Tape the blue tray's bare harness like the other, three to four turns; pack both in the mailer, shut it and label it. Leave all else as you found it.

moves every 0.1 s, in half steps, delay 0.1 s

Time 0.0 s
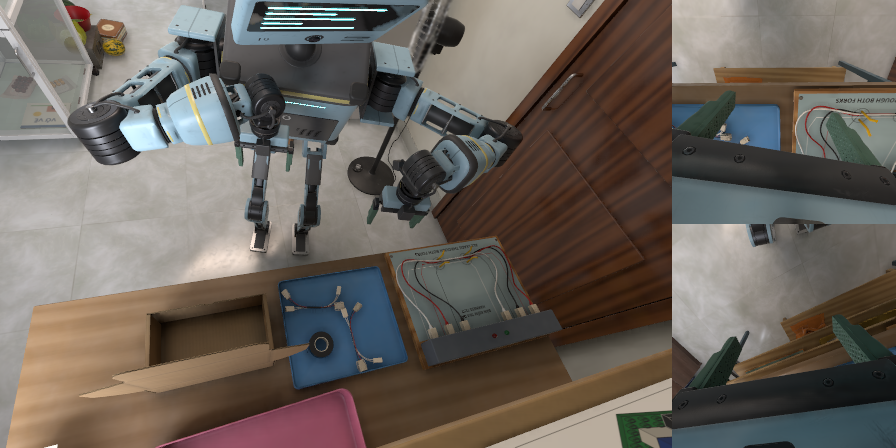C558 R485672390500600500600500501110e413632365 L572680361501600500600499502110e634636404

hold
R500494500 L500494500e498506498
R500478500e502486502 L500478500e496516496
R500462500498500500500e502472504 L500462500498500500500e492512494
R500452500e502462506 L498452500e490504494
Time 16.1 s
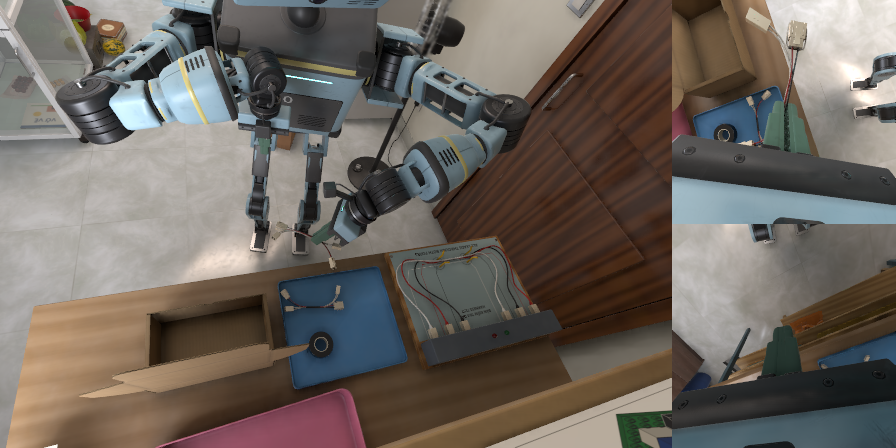C558 R485658390500600500600500501000e413620368 L519666338456589486530529591003e607599384

L496476518459492453500e436408505
L496474516457488459500e440436501
L496476514457488465500e448466493
L496480508465490475500e456480491
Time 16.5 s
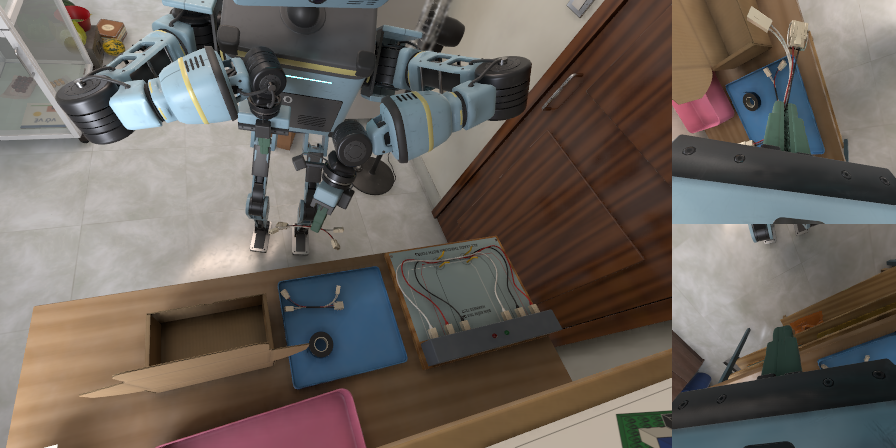C558 R484658390500600500600500501000e413621368 L518661341487589456536546581003e595584384

L496486506478494485500
L498492502488496492500
hold
L500500500
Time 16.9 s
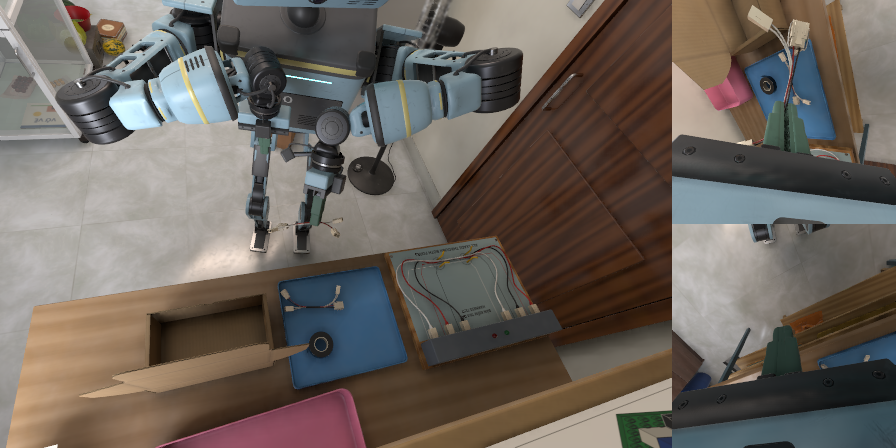C558 R484658390500600500600500501000e413620368 L518659342495584446537552577003e590582383

hold
hold
B501503501
B504509502
B507515504
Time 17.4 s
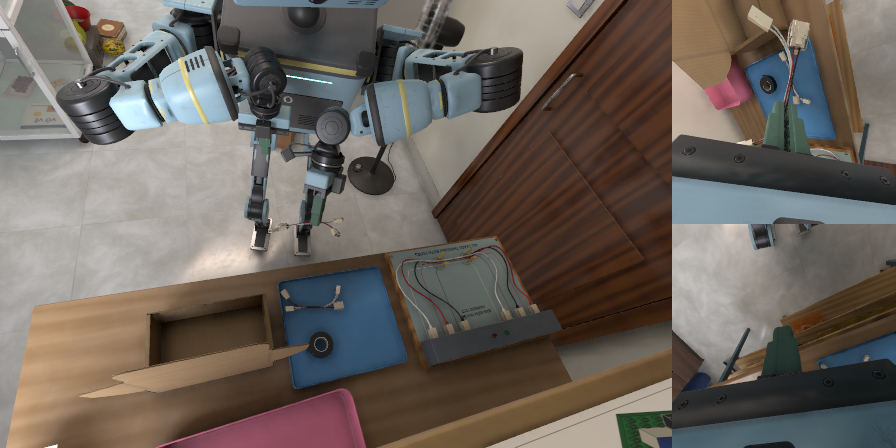C558 R486658390500600500600500502000e414620367 L519659342496584446537552577003e592582383

B510520505
B512525507
B514530507
B515533508
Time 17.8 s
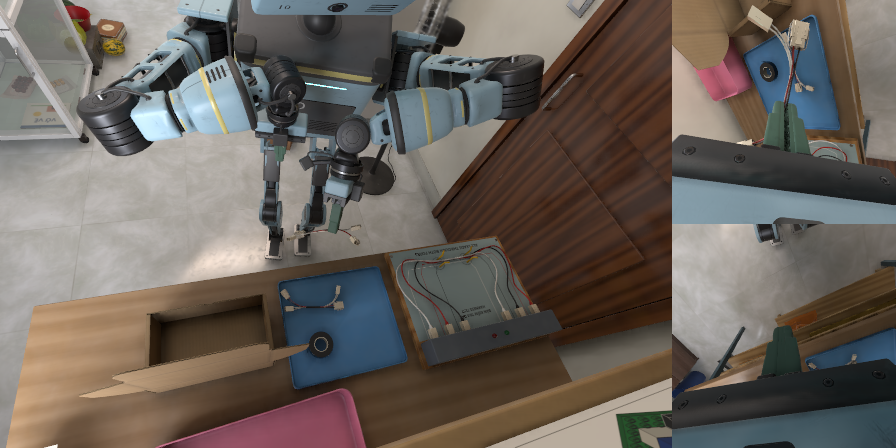C558 R498658384500600500600500504000e427620361 L532659337496584446535552578003e604582380

B516535509
B517536510
B517535509
L500500500 B516533508
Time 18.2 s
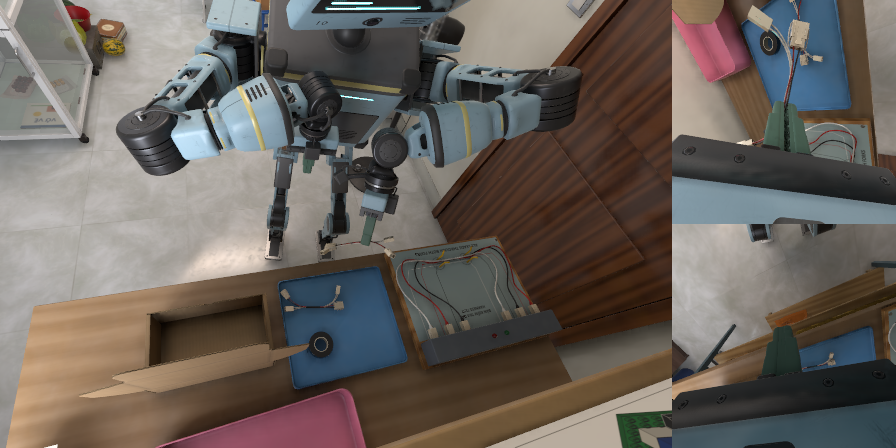C558 R516658377500600500600500506000e445620352 L552659331498584446533552579003e622582376

B514531508
B513529508
B511524506
B509519505
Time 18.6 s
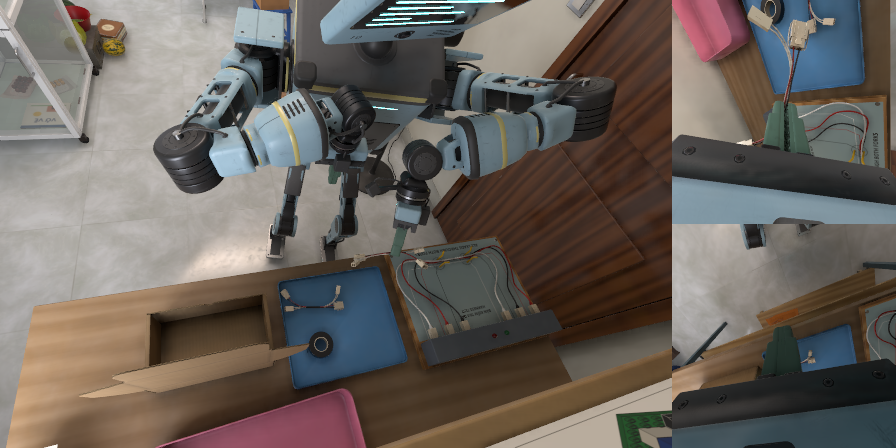C558 R531658372500600500600500509000e460620345 L568659327499584446531552580003e636582373

B507513503
L496498502500500498500 B504507502
L498500500
hold
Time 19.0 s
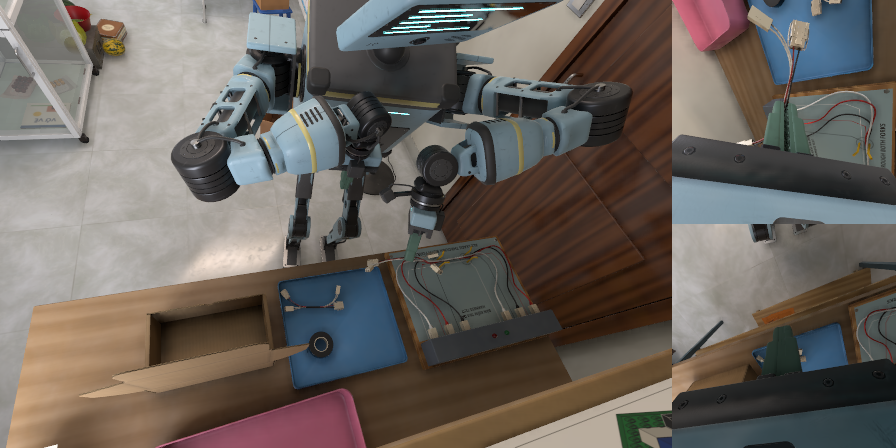C558 R535658370500600500600500509000e465620343 L572659325500584446531551580003e640582372

hold
hold
hold
hold
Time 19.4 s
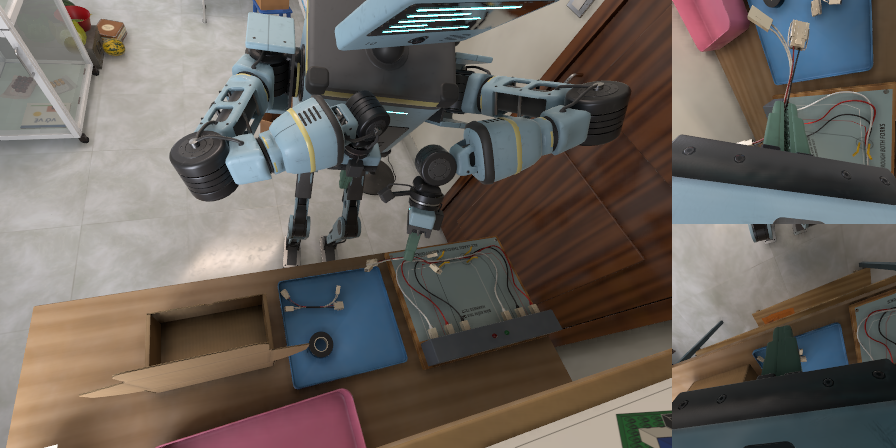C558 R535658370500600500600500509000e465620343 L572659325500584446531551580003e640582372

hold
R500510480500490498500e486496504 L486492486498510502500
R503524456502476494500e470500509 L481486470496518504500
R504538426502460490500e458524511 L513486452496512506500
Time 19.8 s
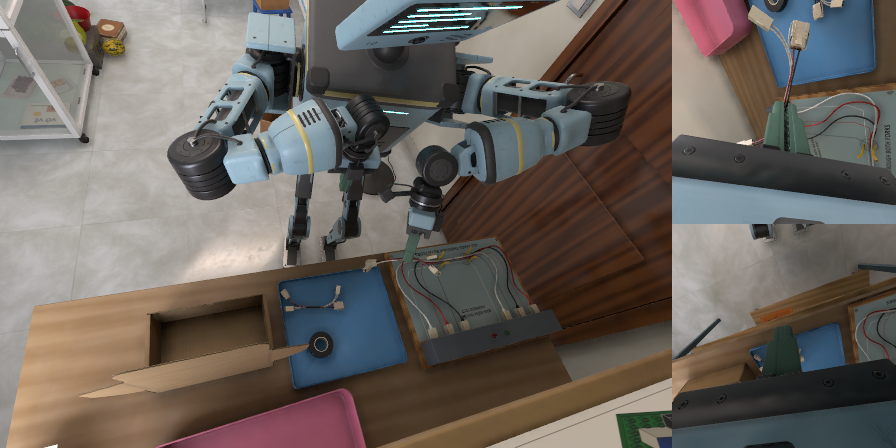C558 R535660366501600500598498517000e462620344 L570658322495583445536553577003e641582372

R506548404500450488500 L557488437
R505556390496442488500 L589498442500494500500
R505558384492438492500 L597510460502488496500e558538517
R503560382488438496500 L577514476504488496500e546534513
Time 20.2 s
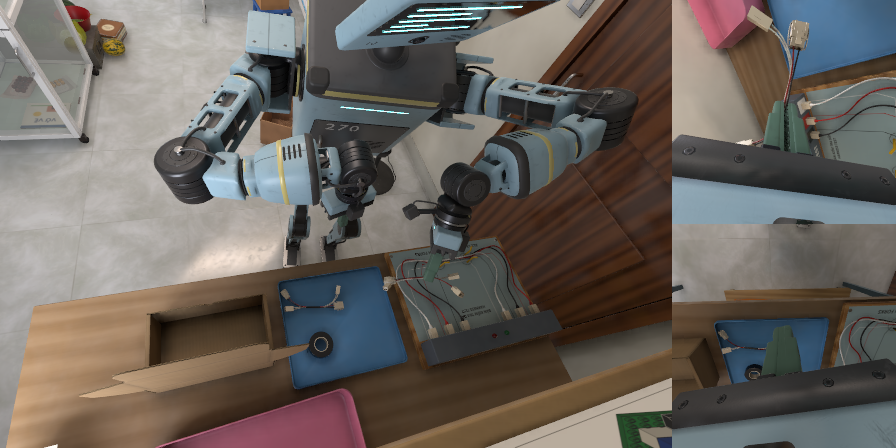C558 R536672343509600501583492556000e455630346 L586657311496583445533553578003e653588375

R503560380488438500500 L552510487504492496500e528520509
R501560378488436504500 L526504495
R501560380486436508500
R501560382488436512500
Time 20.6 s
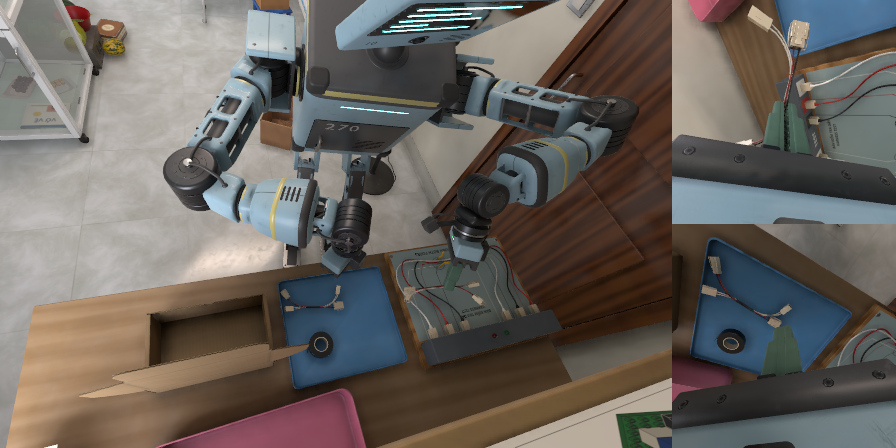C558 R536685317506600497548499587000e460635345 L593659309500584446531551580003e657591377

R501556386490438516500 L500500500
R500552392492442520500
R500548404496446520500
R500534428498458516500
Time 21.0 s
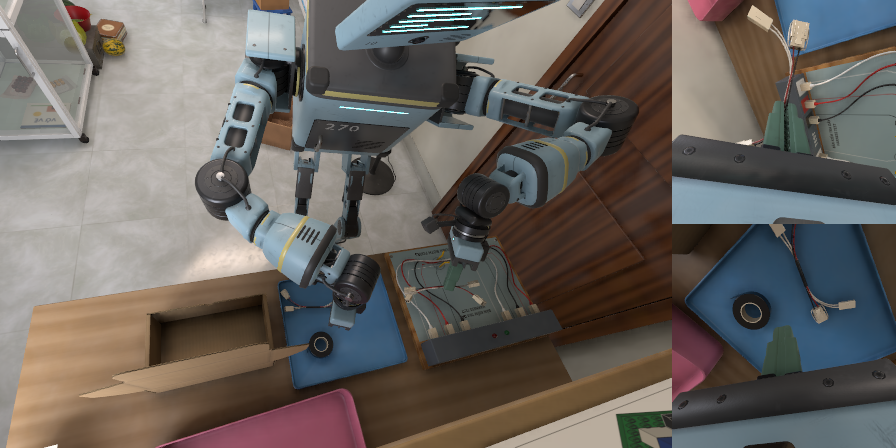C558 R536697295495600494507506600000e475637342 L593659309500584446531551580003e657591377

R501522454498472512500
R501510478498486506500
hold
R502500498
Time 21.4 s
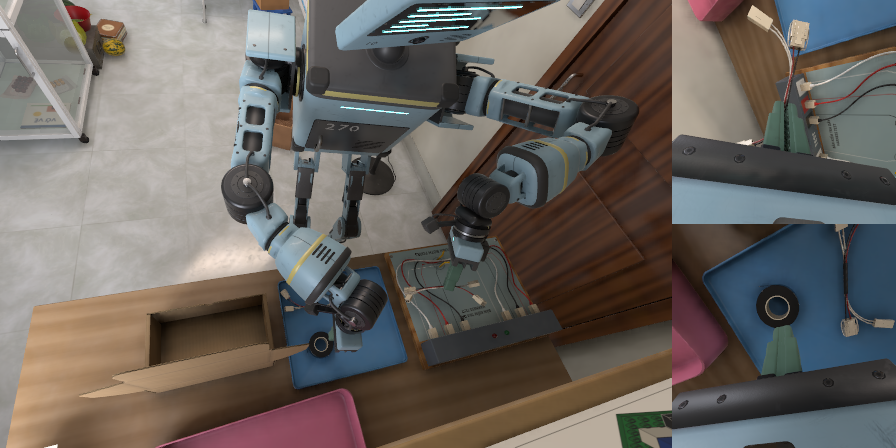C558 R536700289491599493493506600000e482638342 L593659309500584446531551580003e657591377

hold
hold
R492510496502500496500
R482522492506500492500
R476534491510500488500
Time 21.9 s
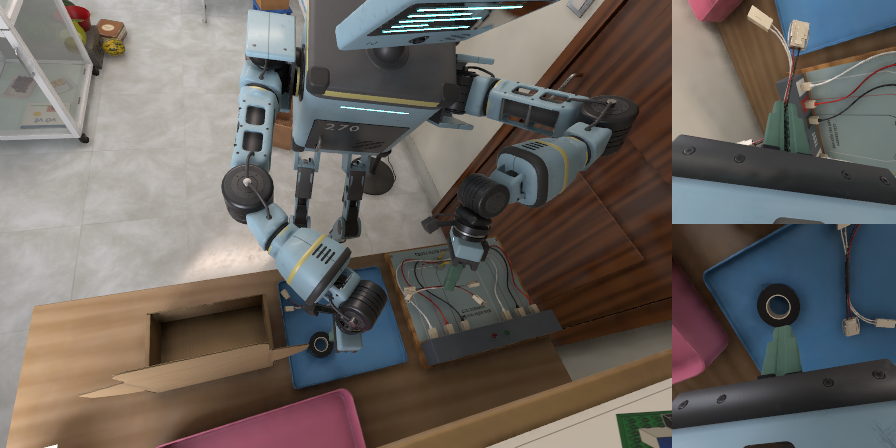C558 R535701288492600494493505600000e481639342 L593659309500584446531551580003e657591377

R476540491510500486500
R484536494
R492530498502500496500
R500516500 L500500500
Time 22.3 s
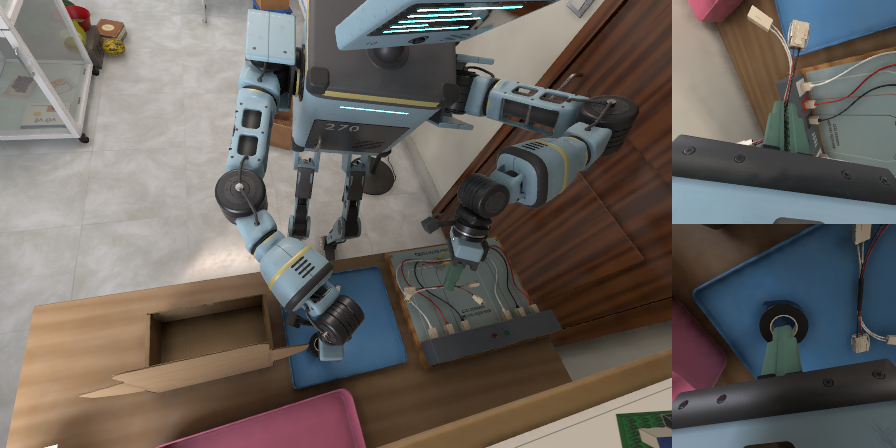C558 R531709286500600499494501600000e479644343 L593659309500584446531551580003e657591377

R500506500
hold
hold
R500502500
R500506500
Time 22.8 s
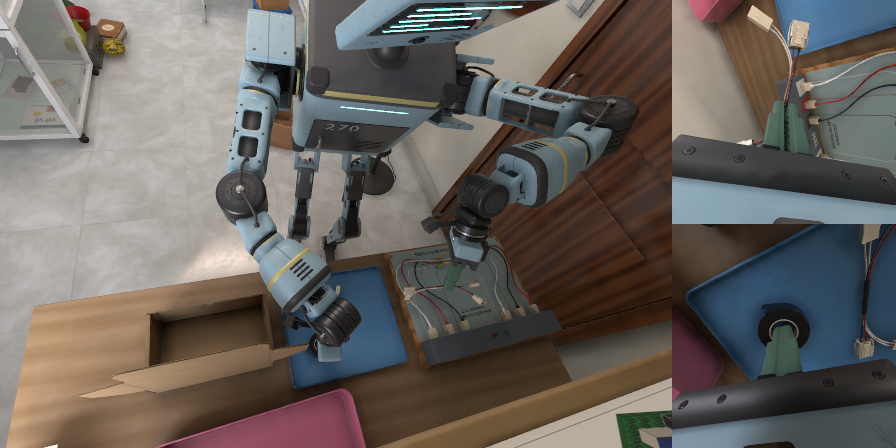C558 R531711286501600500493500600000e479644343 L593659309500584446531551580003e657591377

R500510500
R500510500
R500510500
R500512500
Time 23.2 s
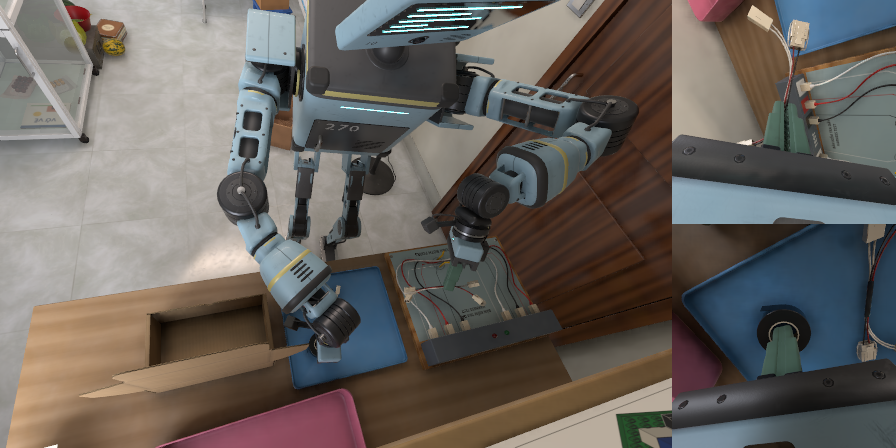C558 R531713286500600500494500600000e480645344 L593659309500584446531551580003e656591377

R500512500
R500510500
R500510500
R500510500
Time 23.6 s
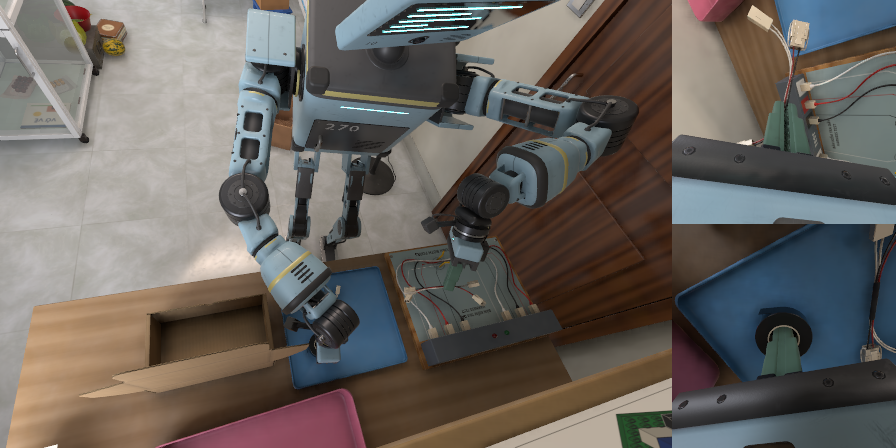C558 R531715286500600500494500600000e480647344 L593659309500584446531551580003e657591377

R500510500
R500510500
R500500500
hold
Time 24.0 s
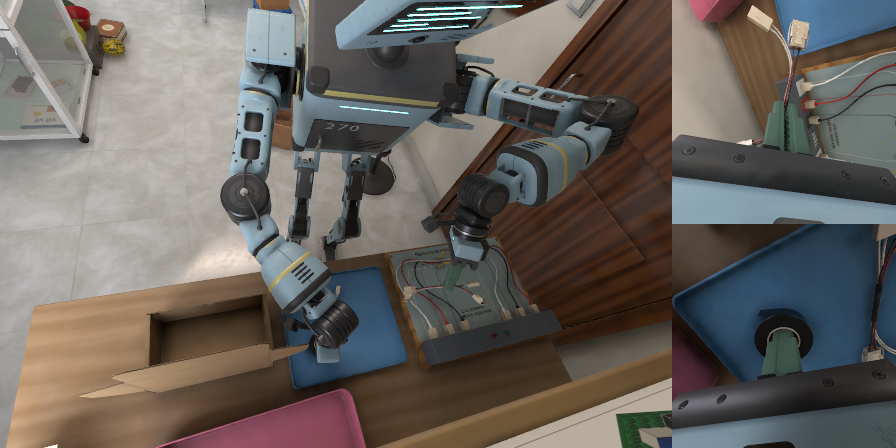C558 R531716286500600500493500600000e481647344 L593659310500584446531551580003e657591377

hold
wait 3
R500496500
R500494500502500502530
R500494500
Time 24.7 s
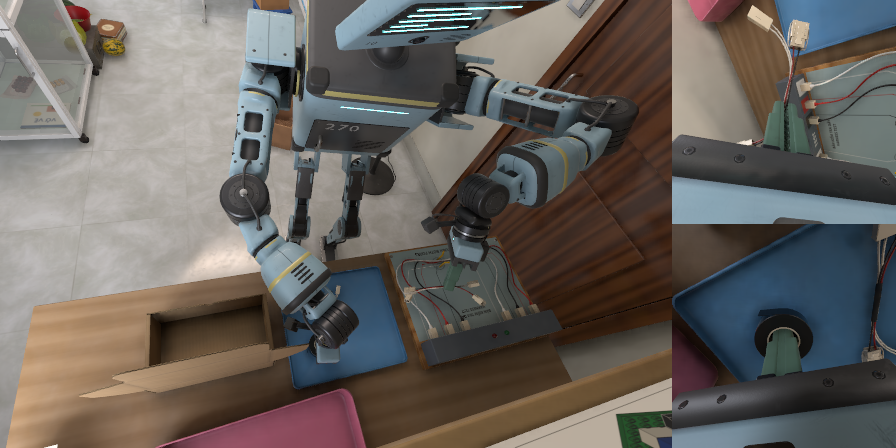C558 R531715286500600500494500600000e481646344 L593659309500584446531551580003e657591377

hold
hold
hold
hold
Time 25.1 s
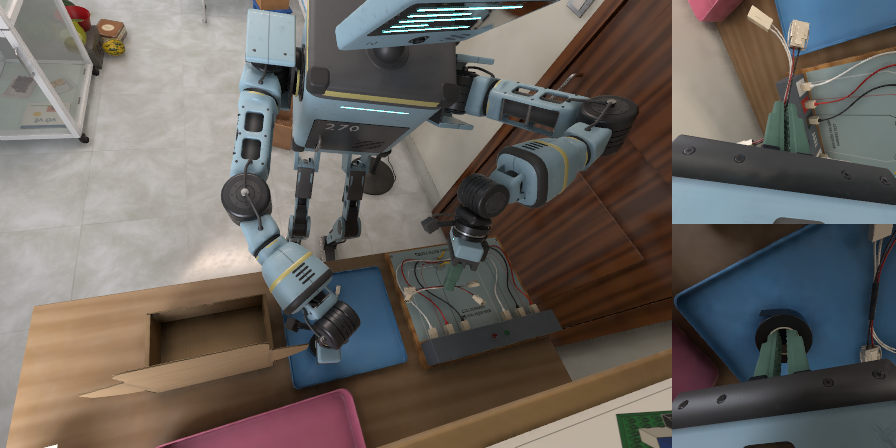C558 R531715286500600501493499600009e481646344 L593659309500584446531551580003e657591377

hold
hold
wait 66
Re498490498
Re498478496
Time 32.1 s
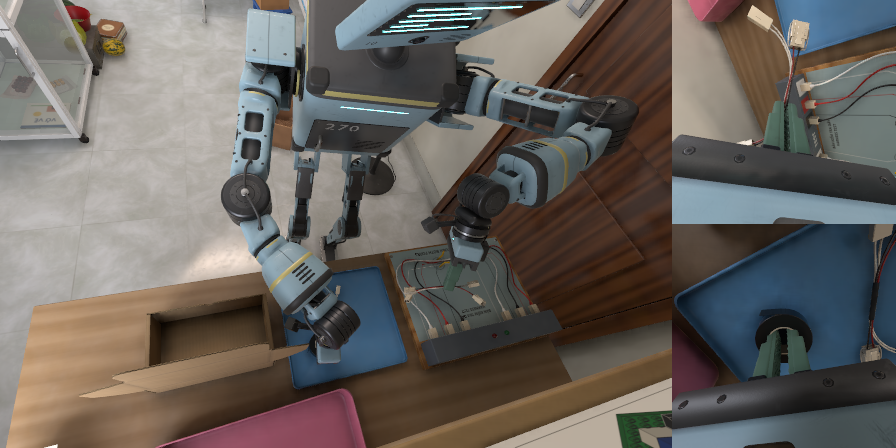C558 R531715286500600501493499600010e481646344 L593659309500584446531551580003e657591377

Re500472494
R500500502e502470494
Re504472494
Re506472496
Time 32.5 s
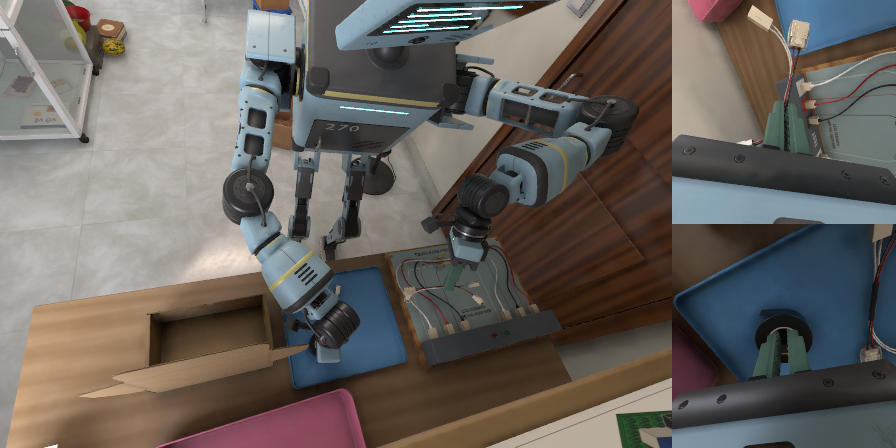C558 R531715286500600500494500600010e481639342 L593659309500584446531551580003e656591377

Re508472496
Re508476496
hold
hold
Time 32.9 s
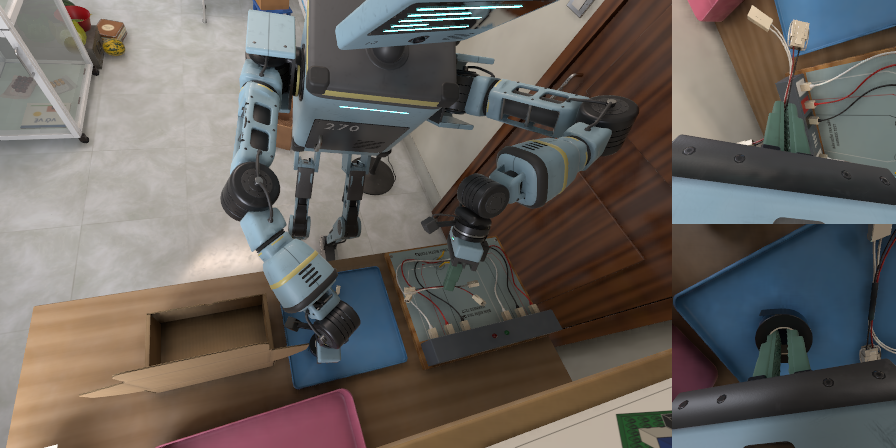C558 R531714286500600500493500600010e483635342 L593659309500584446531551580003e656591377

hold
R500480502 L490480506
R506456506 L480458514
R516428516498500498500e482448496 L467432527500502502500
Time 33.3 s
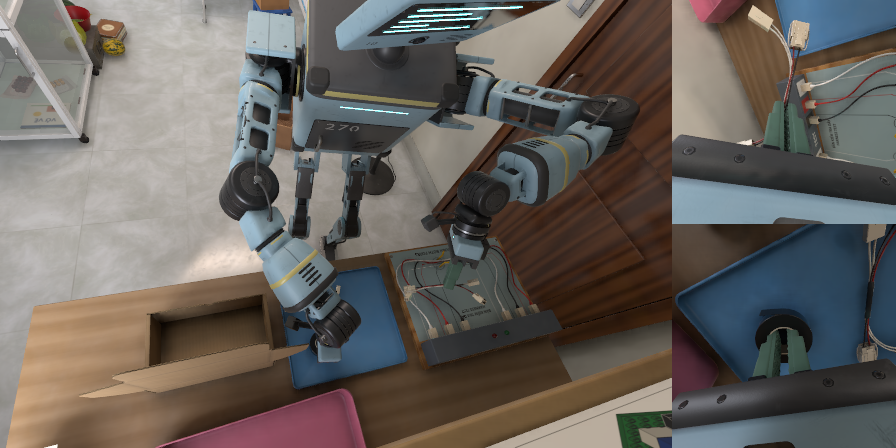C558 R531710287500600500493500600010e481632341 L591655310500584446531552580003e656589377

R525420527494498498500 L457418537
R529432527478488493500 L455414545502504500500e484470508
R529454523464478487500 L457422547502504498500e488484502
R526468519454472481500 L467440541e492494498
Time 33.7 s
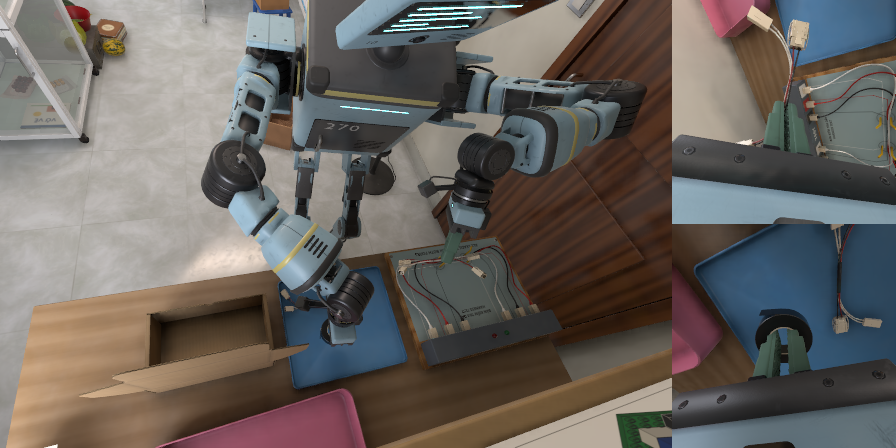C558 R537696292506599485486516598010e472620342 L582637319498584447533551579003e653582379

R528472519450470479500 L475456533500502500500e492494498
R528474521448468479500 L486476518502502500500
R531474523448468479500
R529476523448468479500 L500500500
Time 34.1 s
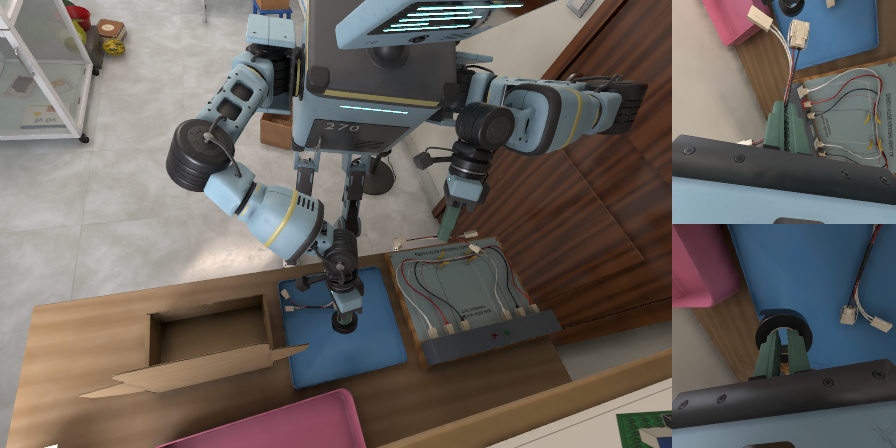C558 R543690296527583452470555578010e459616345 L579631324498585447534550579003e652581379

R529474523448468479500
R529470523446468479500
R531466525446468479500
R529466525446468479500
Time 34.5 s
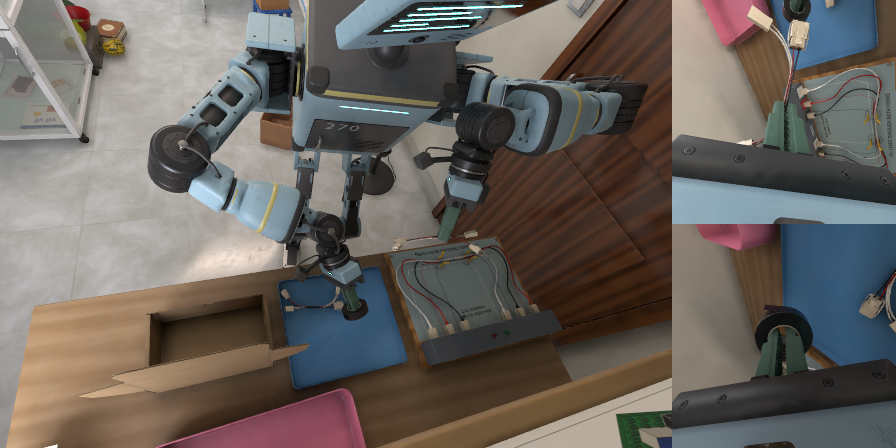C558 R549684302552554434467584543006e449627348 L578631324498585447534550579003e652581379

R529466525444468479500
R527468527444470479500
R525468527446470479500
R523470525450472481500
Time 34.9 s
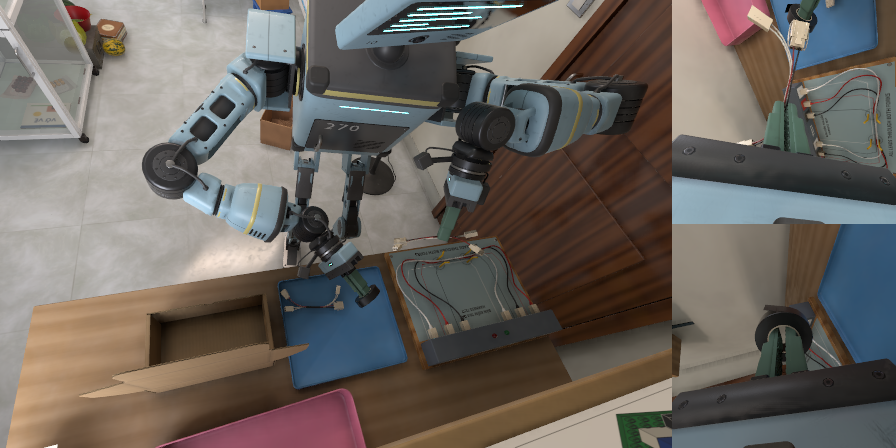C558 R555677308573518434476597499006e441645355 L579631324498585447534550579003e652581379

R519474524456476483500
R517478524462480485500e495566532
R515480522464480487500e501558528
R515482522464480487500e504542518
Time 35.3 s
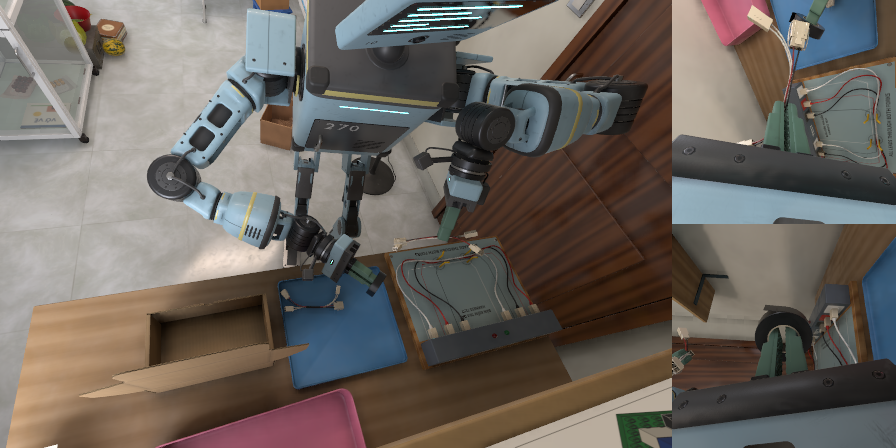C558 R559672313584491446490594468006e440660362 L579631324498585447534550579003e652581379

R513484522464482487500e510514500
R515480524464482487500e516494486
R519476530458476485500e525484475
R521472538454472481500e535480469
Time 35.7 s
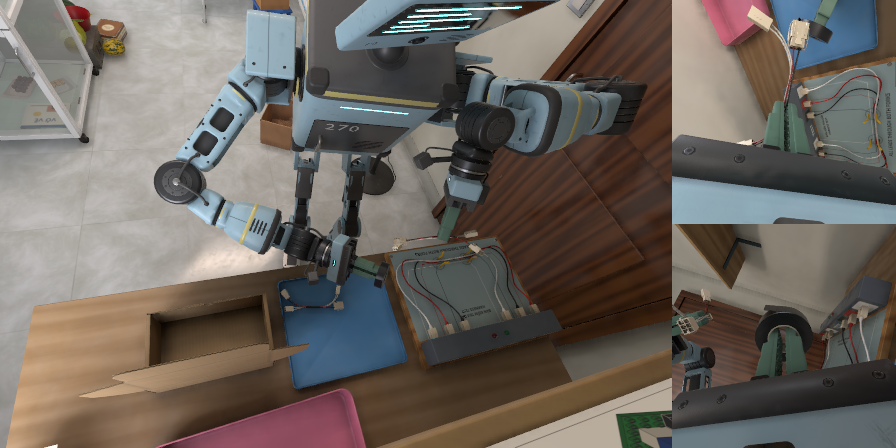C558 R562668318589469465505582443007e443660360 L579631324498585447534550579003e652581379

R523466537454472483500
R525460531462476487500
R526452517476486491500
R530444507490494496500
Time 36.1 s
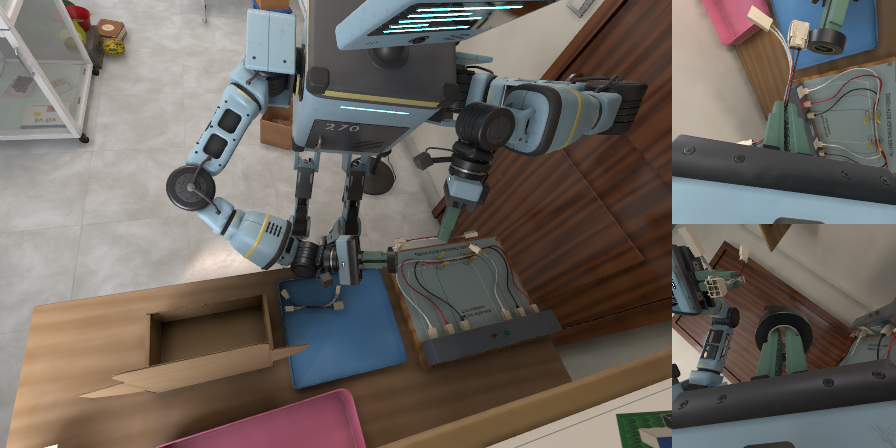C558 R567659325588454491524562425006e451656354 L579631324498585447534550579003e652581379

R528446501
R522456497
R512478498500500500500
hold
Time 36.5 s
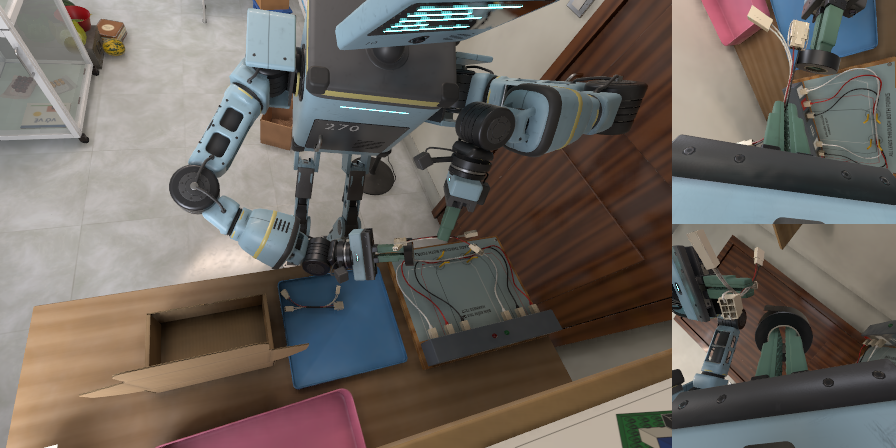C558 R572650325588454492525561425006e453653352 L579631324498585447534550579003e652581379

hold
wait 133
R500498500498502500500
R502494494488506500500
R504490488478512503500
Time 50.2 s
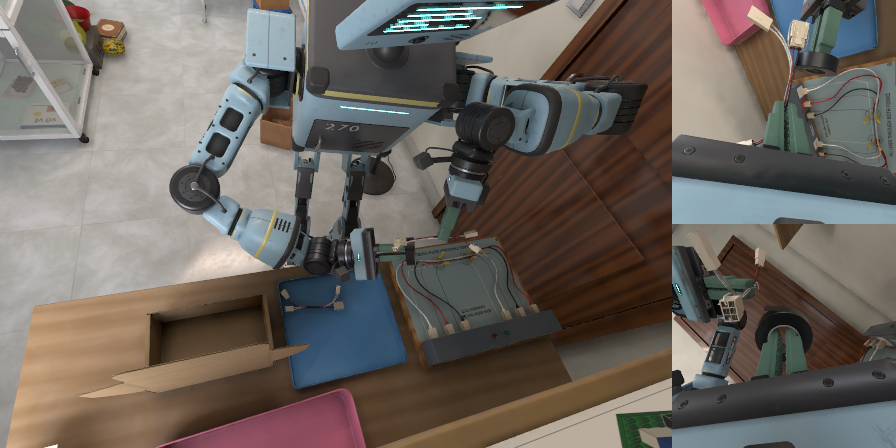C558 R572650325588453492524560423006e453653352 L579631324498585447534550579003e652581379

R508486480464518503500
R509482474452524505500
R509478472448528505500
R509478472446528505500
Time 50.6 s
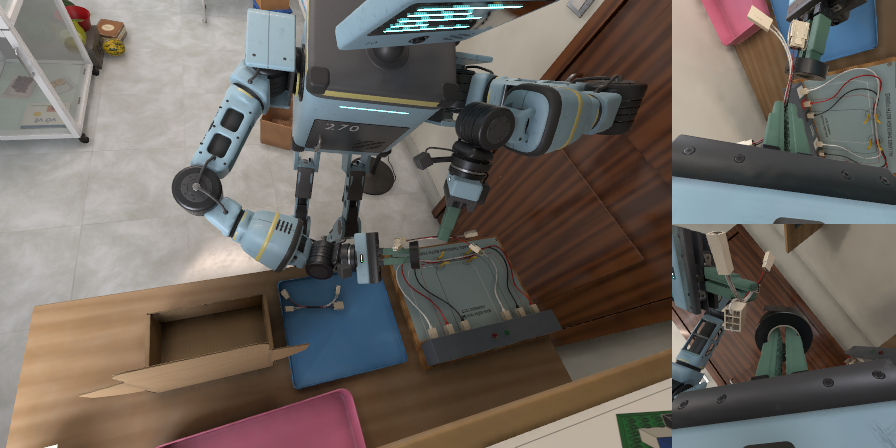C558 R574647320588454492510535407006e455653351 L579631324498585447534550579003e652581379

R507478476446528505500
R507476478446528505500
R506476484446528503500
R504474488448528503500
